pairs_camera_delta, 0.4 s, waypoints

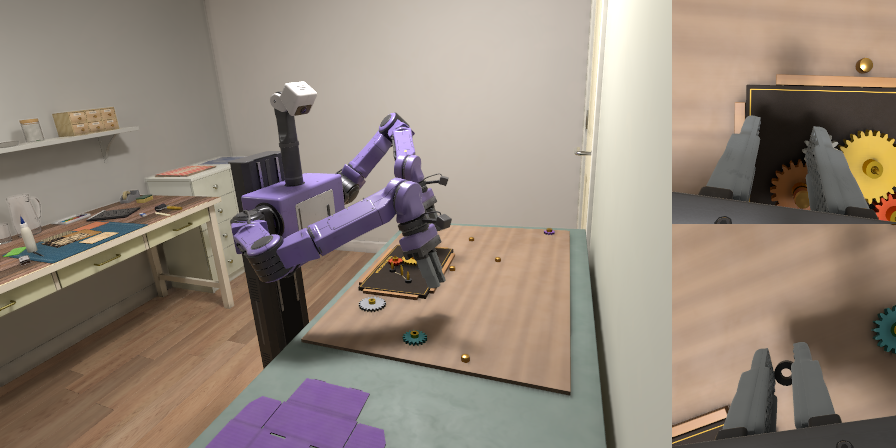R 231 130 1012, 38 92 7, -61 31 -73, 18. L 301 18 1343, 40 92 7, -58 31 -76, 38. Base. Camera 1356, -11 -95 -31

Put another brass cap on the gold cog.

R: position x=-41 y=-42 z=+168 rotation rx=+0.6 ry=-0.3 rz=+0.4 grip=-18 | L: position x=+130 y=-15 z=+80 rotation rx=+11.4 ry=-6.5 rz=+14.7 | base forward=+0 left=+0 turn_left=+0.0
